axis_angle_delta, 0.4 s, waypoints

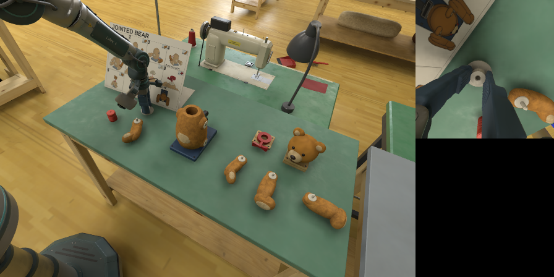R 640 -313 886, 0 0 -100, -98 -19 0, 27. Base. Camera -42 -672 1551, 65 7 -75, 17 -98 6

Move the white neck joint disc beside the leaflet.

position: 0.0 0.0 -0.4; rotation: -0.13 -0.96 0.24 0.2; gripper: 0.0
base: 0.0 0.0 0.0
